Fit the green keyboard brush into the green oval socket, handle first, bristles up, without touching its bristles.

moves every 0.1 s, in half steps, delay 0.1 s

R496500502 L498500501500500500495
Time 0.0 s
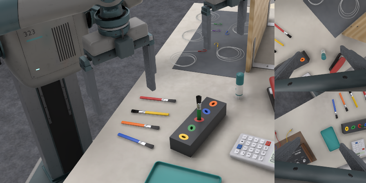C536 R478632421500600500585500552128e394579420 L552658522500600500585500552128e554611605

L494502497497502499500
L491504491495504498487
L485508479487510497500e503514501
R496502500 L476512467479516495485e503526505
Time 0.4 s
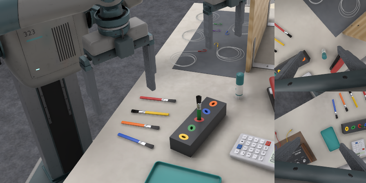C536 R478632421500600500585500552128e394579420 L551658521500600498586501551110e554611605

L469516453472520494500e503532510
L464520447468522494486
L461522441463524494500
L460524440463526494485
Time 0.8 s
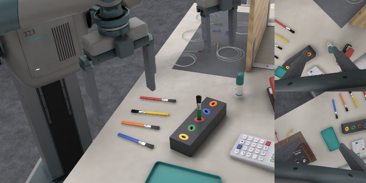C536 R478632421500600500585500552128e394579420 L547660514502599484591505541081e554616606

L458526441463526494500
L460528440463526494486
L458530441463526494500
L458530441463526494488
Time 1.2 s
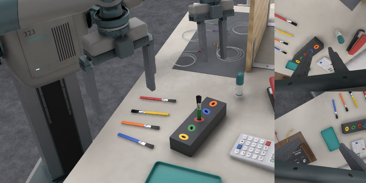C536 R478632421500600500585500552128e394579420 L540665503502592461597508524052e553623610

L458530441463526494500
L460530440463526494496
L463532441463526494500
L463532442463526494500
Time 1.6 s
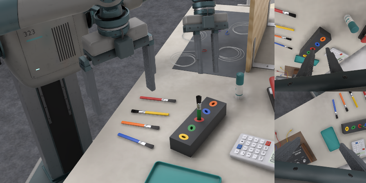C536 R478632421500600500585500552128e394579420 L535670494498584446599508510036e553626612

L466534443463526494500
L469534444462526492500
L470534446462524492500
L473532448465524493500
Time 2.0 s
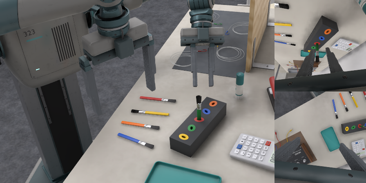C536 R478632421500600500585500552128e394579420 L529676484491570429600505492036e552631614

L478528457470520495500
L485522467476516497500
L490516480
hold
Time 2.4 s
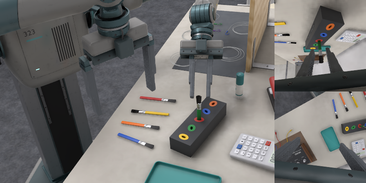C536 R478632421500600500585500552128e394579420 L526680478485560421598501482036e552632614

L496502497497502499500
hold
hold
hold
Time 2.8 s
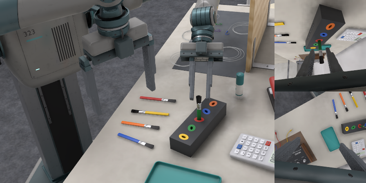C536 R478632421500600500585500552128e394579420 L526680477485559421598500481036e552632614

L495506496
L494510488500500500497
L490520476
L490526467499500498496e522486455
L491528464
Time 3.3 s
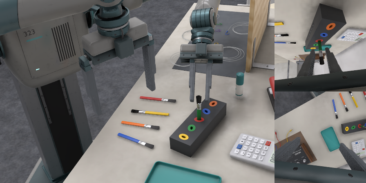C536 R478632421500600500585500552128e394579420 L526681476484559421598500481033e553631611

L491526466
L492518475
L494512483
hold
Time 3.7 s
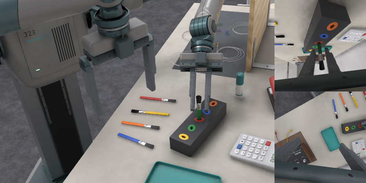C536 R478632421500600500585500552128e394579420 L525685470485559421598500481029e556629604

L496504497500500500497
hold
L497502499500500500474
hold
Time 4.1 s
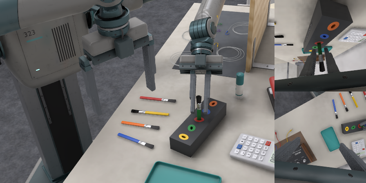C536 R478632421500600500585500552128e394579420 L525686469485559420598500481026e557629603

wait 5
L496500502
L494502501
hold
hold
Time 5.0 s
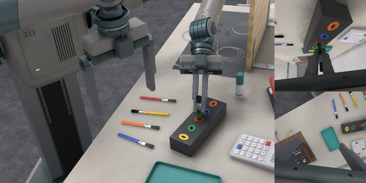C536 R478632421500600500585500552128e394579420 L525686469485559421598500481011e557629602

hold
L496496500
L496490500
L496478500
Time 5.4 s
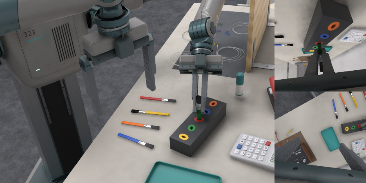C536 R478632421500600500585500552128e394579420 L524686469485559421598500481011e557629602

L496466500
L496458500
L496454500
L497454499500498500500
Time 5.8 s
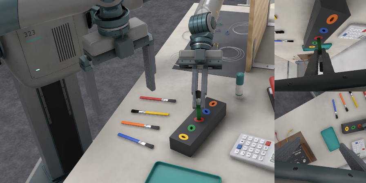C536 R478632421500600500585500552128e394579420 L524680469485559421598500481011e556628603

L498454496
L503460489500490500500
L506470481500482500500
L509482470500470500500
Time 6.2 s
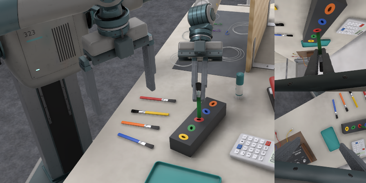C536 R478632421500600500585500552128e394579420 L525673468487559420599500484011e556626603

L512490462500462500500
L515492459499456498500
L513494460499454498500
L512494462497454499500
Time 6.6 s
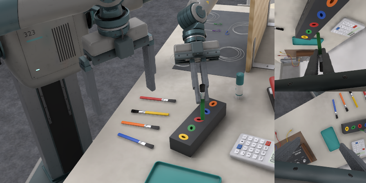C536 R478632421500600500585500552128e394579420 L527671462503559420600500504011e559623595

L508496467497454499500
L505496470497454499500e511470386
L502496474500454500500
L500498478500454500500
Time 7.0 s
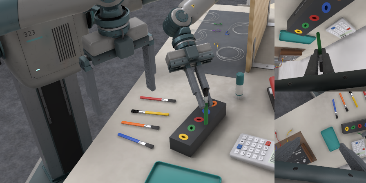C536 R478632421500600500585500552128e394579420 L529671457524559423596500529011e561620579

L497500481500454500500
L494500488499454498500
L491500491499454498500
L489500497499454498500e474476367
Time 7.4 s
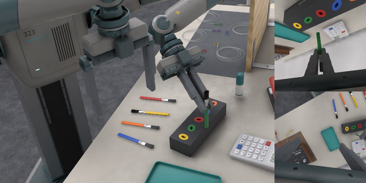C536 R478632421500600500585500552128e394579420 L529671454543559431585500553011e561615559

L488502499500454500500
L486502503502454499500
L483504506502454499500
L479504511502454499500e454476384
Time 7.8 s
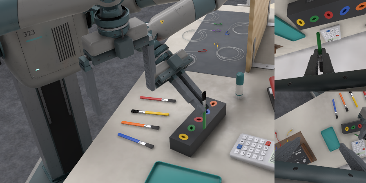C536 R478632421500600500585500552128e394579420 L527671453559559444569500573011e557612538

L477504516499454498500e445464389
L474504520499454498500e440452396
L474502524499454498500e438452406
L472504528502454499500e434454412
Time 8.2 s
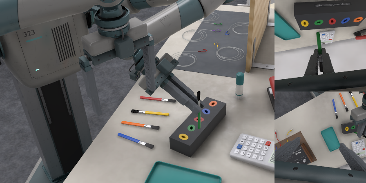C536 R478632421500600500585500552128e394579420 L523672456572558463545500589011e546606516

L473502530502458499500e440456427
L475504526502466499500e448462443
L481502521500474500500e463470463
Le476478481
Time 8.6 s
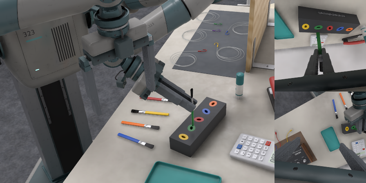C536 R478632421500600500585500552128e394579420 L520672460578558478528500596011e539601507

R499500503 L493502508
hold
hold
hold
L498502501
